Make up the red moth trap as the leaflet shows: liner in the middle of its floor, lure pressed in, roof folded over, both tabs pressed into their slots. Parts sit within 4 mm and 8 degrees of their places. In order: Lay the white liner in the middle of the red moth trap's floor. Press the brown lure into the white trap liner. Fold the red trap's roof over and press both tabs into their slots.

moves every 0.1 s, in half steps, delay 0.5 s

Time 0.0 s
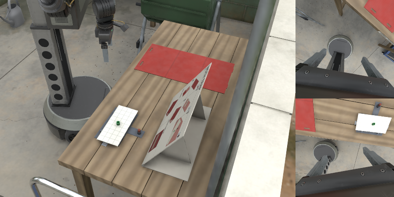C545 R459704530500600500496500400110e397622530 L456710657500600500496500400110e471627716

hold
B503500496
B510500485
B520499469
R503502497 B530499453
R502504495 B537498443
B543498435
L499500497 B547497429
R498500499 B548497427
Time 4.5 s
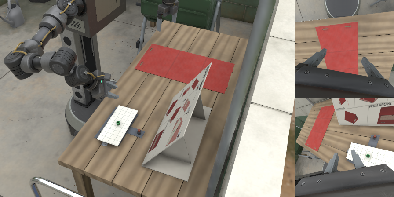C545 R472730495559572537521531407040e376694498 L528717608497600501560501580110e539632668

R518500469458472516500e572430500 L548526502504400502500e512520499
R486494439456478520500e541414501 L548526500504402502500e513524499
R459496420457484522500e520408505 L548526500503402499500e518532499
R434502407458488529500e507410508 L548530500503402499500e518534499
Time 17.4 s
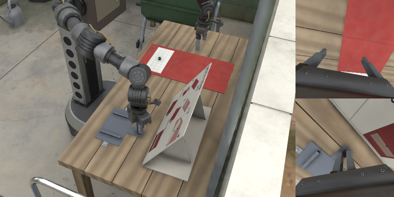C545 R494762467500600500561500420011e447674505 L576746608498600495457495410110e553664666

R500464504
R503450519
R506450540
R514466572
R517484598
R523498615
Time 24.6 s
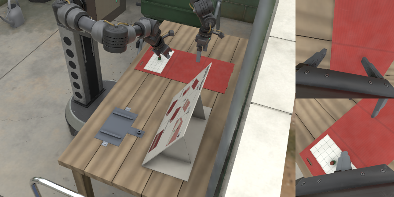C545 R532756592544583533561500420000e470678521 L578758598498600495457495410110e549673654

hold
hold
R502524501 L500514500
R502544501 L500528500
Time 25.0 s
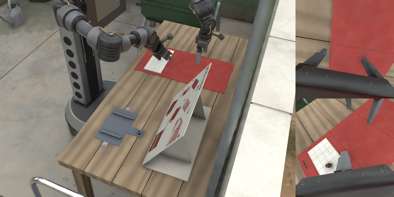C545 R534757590551577539560500420000e464685515 L578760597498600495457495410110e548675652

R502550501 L500530500
R501540503 L501522498
R499532502 L500514500
R496530500 L499510502
R496532500
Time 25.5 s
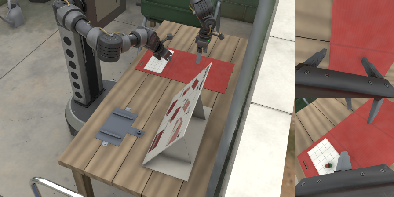C545 R534758590551576539560500420000e463686515 L578760597498600495457495410110e548675652

L503506499
hold
hold
hold
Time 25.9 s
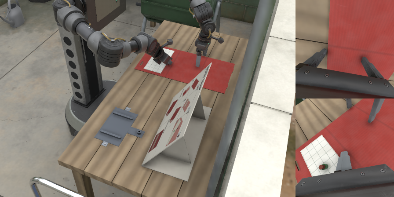C545 R535764590552576539560499420000e463692515 L577765597498600495457495410110e548678651

hold
hold
L505504498
hold
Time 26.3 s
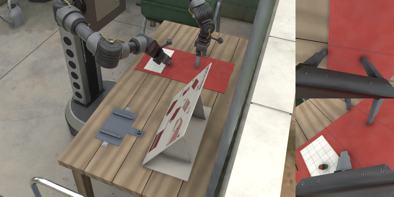C545 R535764590554575539560499420000e463693515 L577765597498600495457495410110e549679651

L505504498
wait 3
L504504500
L504506500
hold
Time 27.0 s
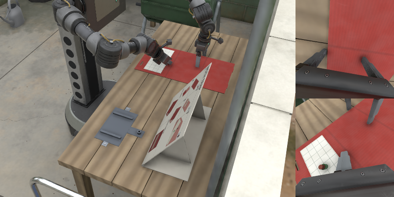C545 R535764590554575539560499420000e463693515 L577766597498600495456495410110e548679651

hold
L499506487
L495504478498500499500
L495502478493500490500
L495498482487500481500e528480550
R497534501 L496494485480500476500
L496490485477498479500
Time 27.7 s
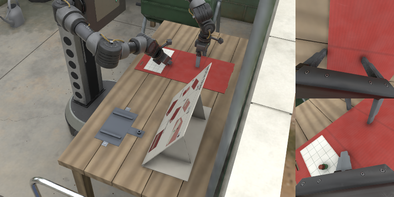C545 R535764590554575539560499420000e463693515 L578766597498600495457495410110e548679651

L498490484477490488500
L503490484477482498500
L502486486473486506500
L499482488469492510500
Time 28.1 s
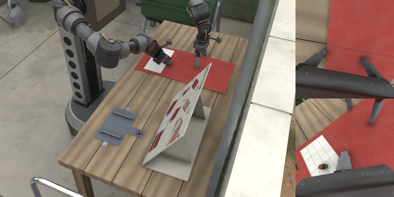C545 R535764590554575539560499420000e463693514 L577766596508599492457496410110e549678653

L496476494463500510500e534530601
L495470496457502509500
L494468499455504508500
L494468499458504510500
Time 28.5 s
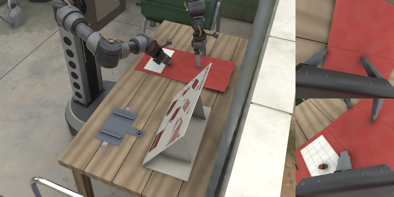C545 R535764590554575539560499420000e463693514 L578763595518596480464488408110e555677664

L495478498471504507500
hold
hold
L498500490498500504500
